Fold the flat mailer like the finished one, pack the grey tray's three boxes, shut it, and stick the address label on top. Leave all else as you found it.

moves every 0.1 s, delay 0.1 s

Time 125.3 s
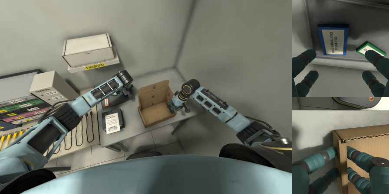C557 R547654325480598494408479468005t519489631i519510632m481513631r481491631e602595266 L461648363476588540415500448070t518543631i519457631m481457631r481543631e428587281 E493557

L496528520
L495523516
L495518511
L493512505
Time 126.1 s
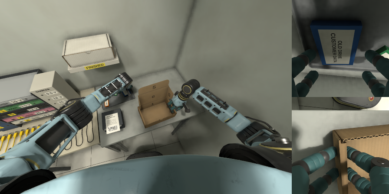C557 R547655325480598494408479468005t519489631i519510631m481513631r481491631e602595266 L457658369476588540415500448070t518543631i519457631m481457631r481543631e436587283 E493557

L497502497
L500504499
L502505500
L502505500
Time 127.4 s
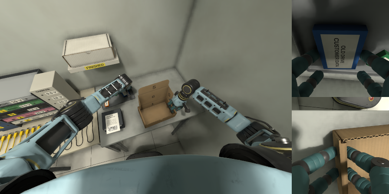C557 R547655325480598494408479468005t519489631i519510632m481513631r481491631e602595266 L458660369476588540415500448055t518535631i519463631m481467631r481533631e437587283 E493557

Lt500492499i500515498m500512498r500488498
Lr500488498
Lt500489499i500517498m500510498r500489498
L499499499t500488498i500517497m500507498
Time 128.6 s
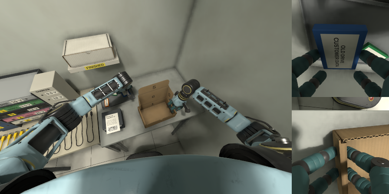C557 R547655325480598494408479468005t519489631i519510632m481512631r481491631e602595266 L461646360476588541415500448054t518534631i519464631m481471631r481528631e425587280 E493557

Li500518497m500511498
hold
L500498498t500492499i500514498m500501500r500500501
Lt500494499i500511498m500496501r500505501
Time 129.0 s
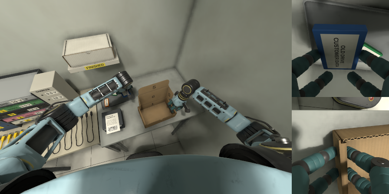C557 R547655325480598494408479468005t519489631i519510631m481512631r481491631e602595266 L461645359476588540415500448052t518533631i519465631m481481629r481518628e424587279 E493557

Lt500495500i500509499m500493502r500507502
L500498495t500496500i500507499m500492501r500507501
L500493477t500497500m500493501r500506501
L501486456
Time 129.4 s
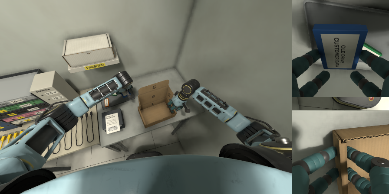C557 R547655325480598494408479468005t519489631i519510632m481512631r481491631e602595266 L461644357476588540415500448054t518534631i519464631m481474630r481526630e423587279 E493557

L501481437t500494499i500510499m500501500r500499500
R499499498 L501479427t500490499i500515498m500508499r500493499
L502480424t500488498i500518497m500510498r500490498
L504483423499501500500r500492498
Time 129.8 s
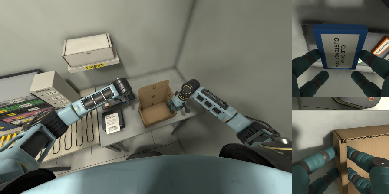C557 R547655325480598494408479468005t519489631i519510632m481512631r481491631e602595266 L462638335476588541414501448052t518533631i519465631m481479629r481520629e413590271 E493557

Rt500508497i500486494m500486494 L509488423t500491499i500514498m500502500r500498500
L513493422499502501500t500494499i500512498m500496501r500504501e487509479
L517497422499503501500t500495500i500510499m500493502r500507502e493511481
L520499423499504501500t500496499i500508499m500493501r500507501e499512484
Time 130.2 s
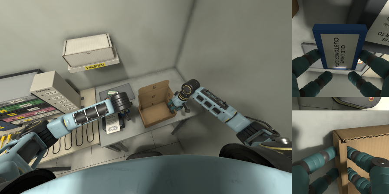C557 R547655325480598494408479468005t519489631i519510632m481512631r481491631e602595266 L466636315477588541413500450053t518534631i519464631m481478630r481522630e408593264 E493557

L529500430499505500500t500496500i500507499m500494501r500506501
L540500442499505500500i500506499
L554500466499505500500t500494499i500509499m500499500r500501500
L564499490500505500500t500491499i500514498m500506499r500495499
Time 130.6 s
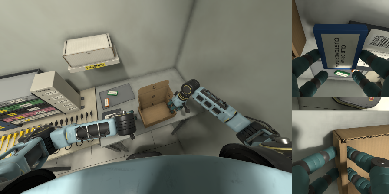C557 R547655325480598494408479468005t519489631i519510632m481512631r481491631e602595267 L479636297479588542411500455053t518534631i519464631m481473631r481527630e414598263 E493557

L570499509500505500500t500490498i500516497m500508498r500492498
L572499520500505500500
L571501528500505499500t500492499i500514499m500502500r500498500
L568502533500504499500t500494500i500511499m500497501r500503501
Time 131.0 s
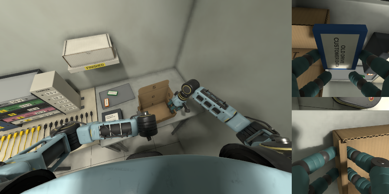C557 R546655325480598494408479468005t519489631i519510632m481512631r481491631e602595266 L497636302480588543409499459052t518533631i519465631m481479629r481520629e433600269 E493557

L561505540499503498500t500495499i500509499m500494501r500505501
L551508545497502497500t500496500i500508499m500494501r500506501
L531513550494502496500i500507500m500495501r500505501
L511519551492501495500
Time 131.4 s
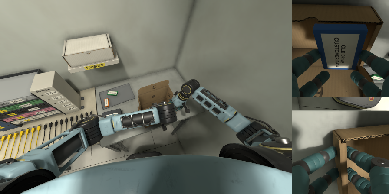C557 R546655325480598494408479468005t519489631i519510632m481512631r481491631e601595266 L514639315482590540408499461054t518534631i519464631m481474630r481526630e450597274 E493557

L498530542493501496500t500493499i500511499m500502500r500498500
L493541529t500491499i500514498m500506499r500495499
L493547516r500494499
L495547509t500492499i500513498m500503499r500497499
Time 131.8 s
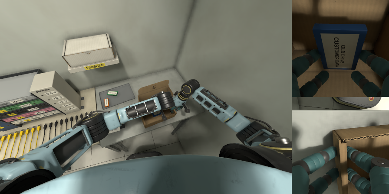C557 R546655325480598494408479468005t519489631i519510632m481512631r481491631e602595266 L514651325484593535408499462053t518533631i519464632m481477630r481522630e453595274 E493557

L496539504t500494499i500511498m500498500r500501500
L497530502500500499500t500495499i500509498m500496500r500504500
L497518501t500496500i500508499m500495501r500505501
Li500507499m500495501r500505501
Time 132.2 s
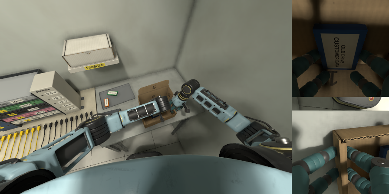C557 R546655325480598494408479468005t519489631i519510632m481512631r481491631e602595266 L513660327485593535408499461054t518534631i519464631m481474630r481526630e454597273 E493557

Li500508499m500498500r500502500
L499501499t500492498i500512498m500503499r500497499
Lt500491498i500514498m500506499r500494499
Lt500490498i500515498m500507499r500493499
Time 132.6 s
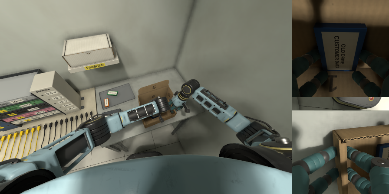C557 R546655325480598494408479468005t519489631i519510632m481512631r481491631e602595266 L513661327485593535408500462053t518533631i519464631m481475630r481525630e454597272 E493557

Lt500493499i500511498m500503499r500497499
Lt500498500i500504500m500499500r500502500
Lt500501500i500499500m500495500r500505500
Lt500504500i500497500m500493501r500507501
Lt500505500i500495500m500491501r500508501
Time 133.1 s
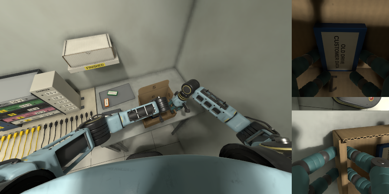C557 R546655325480598494408479468005t519489631i519510632m481512631r481491631e602595266 L513661327485593535408500462055t518535631i519463631m481476630r481524629e454597272 E493557

Lt500517500i500483500m500478502r500522502
Lt500517500i500475499m500475501r500525501
Li500474498r500522501
Li500488499
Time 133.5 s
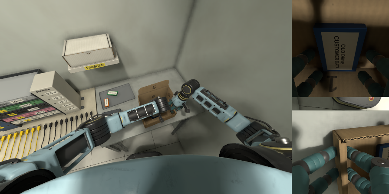C557 R546655325480598494408479468005t519489631i519510632m481512631r481491631e602595266 L513661327485593535408500462088t518551631i519446632m481455632r481544632e454597272 E493557

Li500503500m500494500
L499497499i500508501m500497500
L499486499i500508501e496496506
L500473497i500504500
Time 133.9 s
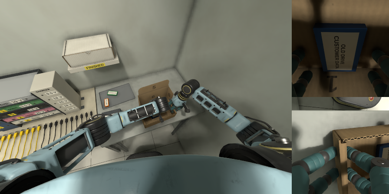C557 R546655325480598494408479468005t519489631i519510632m481512631r481491631e602595266 L513661327485593535408500462094t518554631i519443631m481447631r481553632e454597273 E493557

L503462488498500499500
L506457477496500498500
L507456466494500498500
L502457459495501498500
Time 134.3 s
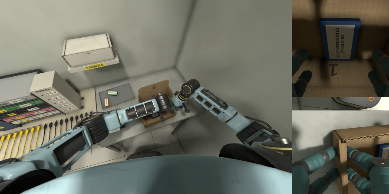C557 R546655325480598494408479468005t519489631i519510632m481512631r481491631e602595266 L514650323487594533408500462091t518554631i519446631m481447631r481553632e451596274 E493557

L485463456501503501500
L466471456508505503500
L449480457512507505500
L439485460512509505500
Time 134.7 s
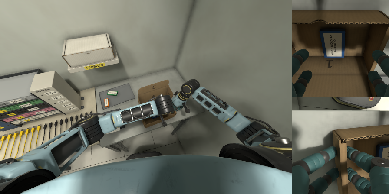C557 R546655325480598494408479468005t519489631i519510632m481512631r481491631e602595266 L508638309488592537406501466091t518554631i519446631m481447631r481553632e441599272 E493557

L432491464509511504500e426497485
L429495470505514502500
L426498480502516502500
L427499492501518501500
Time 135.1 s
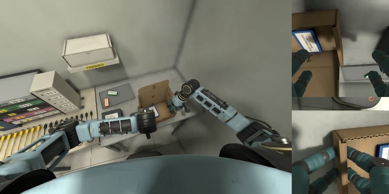C557 R546655325480598494408479468005t519489631i519510632m481512631r481491631e602595266 L491636301490588546403501477091t518554631i519446631m481447631r481553632e418597267 E493557

L431498512500517501500
L438498530500515501500
L444498545500513501500
L449498553500511501500
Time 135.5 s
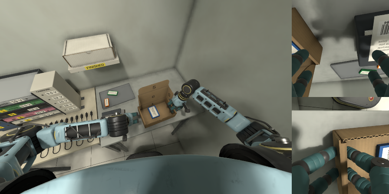C557 R547655325480598494408479468005t519489631i519510632m481512631r481491631e602595266 L471636305498588547400500495091t518554631i519446631m481447631r481553632e397586260 E493557

L452499558500510500500
L454501560500509500500
L459506562
L463511563501504500500
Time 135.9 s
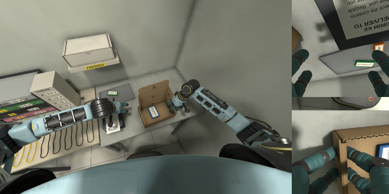C557 R547655325480598494408479468005t519489631i519510632m481512631r481491631e602595266 L457637322502589546400500506091t518554631i519446631m481447631r481553632e390578258 E493557

L467516565e508495517
L469519565
L471520566
L473520562
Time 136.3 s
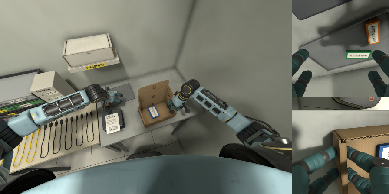C557 R547655325480598494408479468005t519489631i519510632m481512631r481491631e602595266 L446642342504589546400500508091t518554631i519446631m481447631r481553632e393577263 E493557

L480514545
L488508526
hold
hold
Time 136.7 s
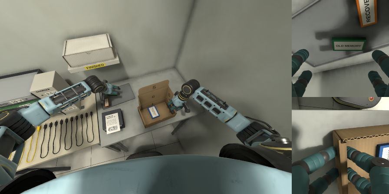C557 R547655325480598494408479468005t519489631i519510632m481512631r481491631e602595266 L440646355504589546400500508091t518554631i519446631m481447631r481553632e397578268 E493557

hold
hold
L497512509504500499500
L493523518508500499500
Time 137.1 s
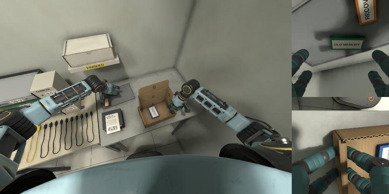C557 R547655325480598494408479468005t519489631i519510632m481512631r481491631e602595266 L440646356503588547400500508091t518554631i519446631m481447631r481553632e398578268 E493557

L490530523508500499500
L490530523507500500500
L492528517
L495526511
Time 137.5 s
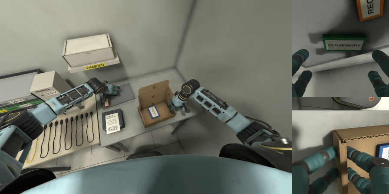C557 R547655325480598494408479468005t519489631i519510632m481512631r481491631e602595266 L437654363504585553400500508091t518554631i519446631m481447631r481553632e403582270 E493557

L497519505
hold
hold
hold
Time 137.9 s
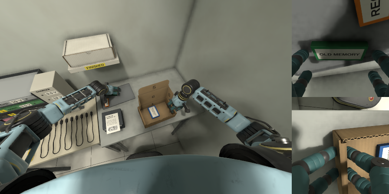C557 R547655325480598494408479468005t519489631i519510632m481512631r481491631e602595266 L436660365504584554400500508091t518554631i519446631m481447631r481553632e405584271 E493557

hold
hold
Lt500488500i500512500m500511500r500490500
hold
Lt500488500i500512500m500511500r500490500
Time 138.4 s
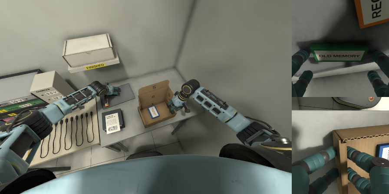C557 R547655325480598494408479468005t519489631i519510632m481512631r481491631e602595266 L436660365504584554400500508077t518545631i519452631m481453632r481547632e405584271 E493557

Lt500495500i500505500m500504499r500492499
Lt500501500i500500501m500504499r500497499
Lm500504500r500496500
Lt500497500i500506500m500504500r500497500
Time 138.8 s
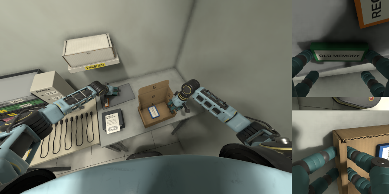C557 R547655325480598494408479468005t519489631i519510632m481512631r481491631e602595266 L436660365504584554400500508074t518544631i519454631m481459631r481541631e405584271 E493557

Lt500492500i500511500m500509500r500492500
Lt500489499i500517499m500512499r500488499
hold
Lt500488499i500520499m500510499r500490499
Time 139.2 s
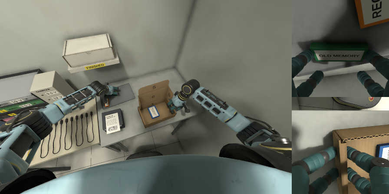C557 R547655325480598494408479468005t519489631i519510632m481512631r481491631e602595266 L436660365504584554400500508071t518541631i519455631m481469630r481531631e405584271 E493557

Lt500493500i500512500m500500501r500501500
L500496499t500495501i500510500m500496501r500505501
L500488498t500496500i500509500m500493501r500507501
L502478492i500508500m500494500r500506500
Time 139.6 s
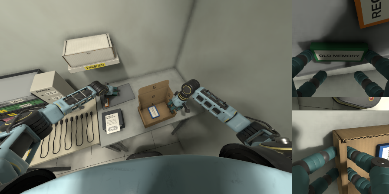C557 R547655325480598494408479468005t519489631i519510632m481512631r481491631e602595266 L436660365504584554400500508071t518542631i519455631m481469631r481532631e405584271 E493557

L506470483t500496500i500507500m500495500r500505500
L509464474t500494500i500509500m500499500r500501500
L511462469t500491500i500514500m500504500r500495500
L509467472t500488499i500518499m500509499r500490499
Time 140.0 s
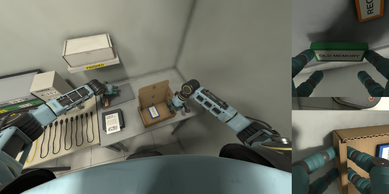C557 R547655325480598494408479468005t519489631i519510632m481512631r481491631e602595266 L439649358504584554400500508071t518542631i519455631m481467631r481533631e398581267 E493557

Rt500507498m500485493r500513494 L506478480i500519499m500510499r500490499
Lt500490499i500516499m500505499r500495499
Lt500493500i500513500m500498500r500502500
L501498498t500494500i500511500m500494501r500506501
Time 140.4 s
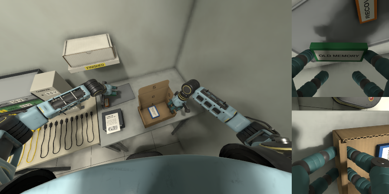C557 R547655325480598494408479468005t519489631i519510632m481512631r481491631e602595266 L440645355504584554400499508070t518541631i519455631m481473630r481527630e395579264 E493557

Lt500495500i500509500m500493501r500508501
Lt500496500i500508500m500493501r500507501
Li500507500r500505500
Lt500496500m500496500r500504500
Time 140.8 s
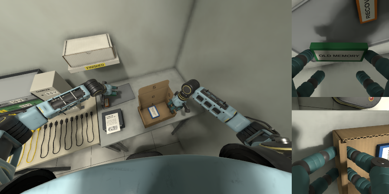C557 R547655325480598494408479468005t519489631i519510632m481512631r481491631e602595266 L440645355504584554400500508071t518542631i519454631m481465631r481536631e395579264 E493557

Lt500494500i500510500m500500499r500499500
L501499499t500491500i500516500m500506499r500493500
Lt500489500i500519499m500510499r500490499
Li500519499m500509499
L500499499t500491499i500515499m500503499r500497499
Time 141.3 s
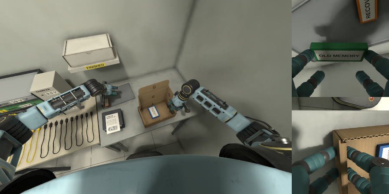C557 R547655325480598494408479468005t519489631i519510632m481512631r481491631e602595266 L440645355504584554400500508070t518541631i519455631m481471630r481529631e395579264 E493557

Lt500493500i500512500m500497500r500503500
Lt500494500i500510500m500494501r500506501
L501498496t500496500i500508500m500493501r500508501
L508493479i500507500m500494501
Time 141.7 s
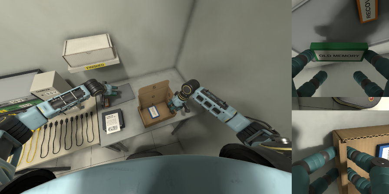C557 R547655325480598494408479468005t519489631i519510632m481512631r481491631e602595266 L440645355504584554400500508071t518542631i519455631m481470631r481531631e395579264 E493557

L517488459t500496500i500506500m500495500r500505500
L525483442t500494500i500509500m500499500r500501500e482495479
L528480433t500491499i500515499m500505499r500494499
L530480430t500488499i500519499m500510499r500490499
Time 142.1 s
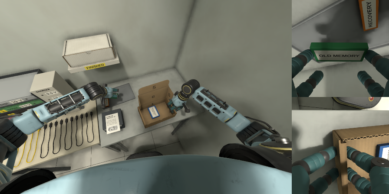C557 R547655325480598494408479468005t519489631i519510632m481512631r481491631e602595266 L446640341504584554400499508071t518542631i519455631m481466631r481535631e391578259 E493557

L531482430500498499500i500520499m500510499r500490499
L533487431500496499500t500491500i500516500m500504500r500496500
L536492431500493500500t500493500i500513500m500497500r500503500
L538496431500490500500t500494500i500510500m500494501r500506501
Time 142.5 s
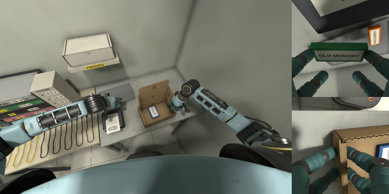C557 R547655325480598494408479468005t519489631i519510632m481512631r481491631e602595266 L455636323503584555400500506070t518541631i519455631m481474630r481527630e388579254 E493557

L541497432500488500500t500495500i500509500m500493501r500507501
L544499435500487500500i500508500m500494500r500506500e533537507
L549499441500485500500t500496500i500507500m500495500r500505500
L558499460500484500500i500506500m500496500r500504500
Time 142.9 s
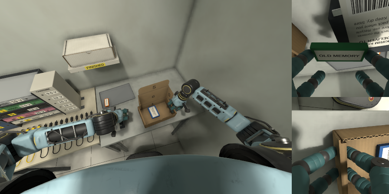C557 R547655325480598494408479468005t519489631i519510632m481512631r481491631e602595266 L469636301495584554400500492071t518542631i519455631m481466631r481534631e397589255 E493557

L567498480500482500500t500494500i500510500m500501500r500499500
L572498500500482500500t500491500i500516500m500506500r500494500
L575498513500483499500t500489499i500519499m500510499r500490499
L573499523500486499500
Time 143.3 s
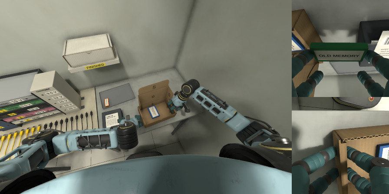C557 R546655325480598494408479468005t519489631i519510632m481512631r481491631e602595266 L489636298485584553404499474070t518542631i519455631m481469631r481531631e422602262 E493557

L571500529500489499500t500491500i500515500m500503500r500497500
L567503535500492499500t500493500i500512500m500497500r500503500
L561505540499495499500t500494500i500510500m500494501r500506501
L542509547497497498500t500495500i500508500m500493500r500507500
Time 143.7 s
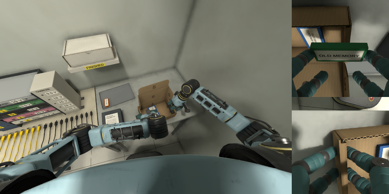C557 R546655325480598494408479468005t519489631i519510632m481512631r481491631e602595266 L507637307479584550407499464070t518542631i519455631m481472630r481529631e446602268 E493557

L522514551495499497500t500496500m500494500r500506500e527484516
L504524546495500496500i500507500m500495500r500505500e510488512
L496535537e502494507
L493542525498501497500t500493500i500513500m500503500r500497500
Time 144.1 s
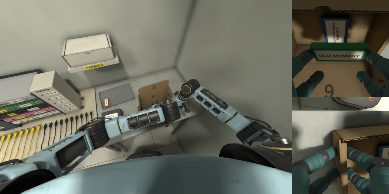C557 R546655325480598494408479468005t519489631i519510632m481512631r481491631e601595266 L515642321480587546408499461071t518542631i519454631m481465631r481535631e453598271 E493557

L494544516t500489499i500518499m500509499r500491499
L495537508t500488499i500520499m500511499r500489499
L496529504t500489499i500518499m500507499r500493499
L497518501t500492500i500514500m500500501r500500501
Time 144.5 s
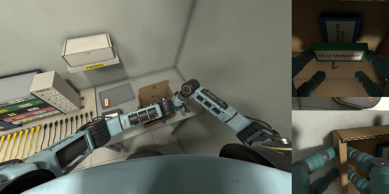C557 R546655325480598494408479468005t519489631i519510632m481512631r481491631e602595266 L514654326481588544408499462070t518541631i519455631m481472630r481528630e454599270 E493557

Lt500494500i500511500m500495501r500505501
Lt500495500i500510500m500493501r500507501
Lt500495500i500508500m500493500r500507500
Lt500496500i500507500r500506500
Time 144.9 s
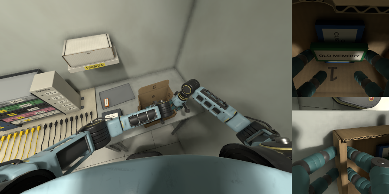C557 R546655325480598494408479468005t519489631i519510632m481512631r481491631e602595266 L513657326482588545407500462071t518542631i519455631m481468631r481533631e454599270 E493557

Lm500496500
Li500508500m500498500r500502500
Lt500493500i500513500m500503500r500496500
Lt500490499i500518499m500509499r500491499
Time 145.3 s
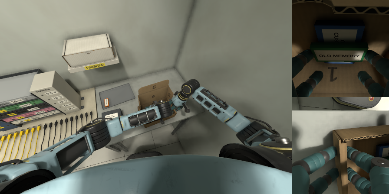C557 R546655325480598494408479468005t519489631i519510632m481512631r481491631e602595266 L513657326482588545407500462071t518542631i519454631m481465631r481536631e454599270 E493557

L498500499t500488499i500519499m500510499r500490499
Lt500489499i500517499m500506499r500494499
Lt500492500i500513500m500499500r500501500
Lt500494500i500511500m500495501r500505501
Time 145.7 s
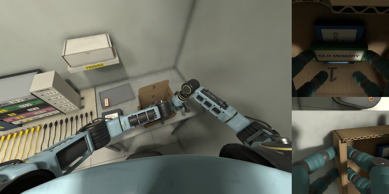C557 R546655325480598494408479468005t519489631i519510632m481512631r481491631e602595266 L513658326482588545407500462070t518541631i519455631m481472630r481528630e454600270 E493557

Lt500495500i500509500m500493501r500507501
Lt500496500i500508500m500494501r500506501
Li500507500m500495500r500505500
Lt500498500i500504500m500499500r500501500
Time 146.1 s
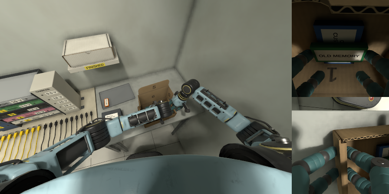C557 R546655325480598494408479468005t519489631i519510632m481512631r481491631e602595266 L513658326482588545407500462072t518542631i519454631m481466631r481535631e454600270 E493557

Lt500499500i500501500m500503500r500497500
Rt500508497m500486494 Lt500502500i500498500m500501500r500499500
Lt500504500i500496500m500498500r500502500
Lt500510500i500490500m500485500r500515500
Lt500511500i500490500m500483500r500517500
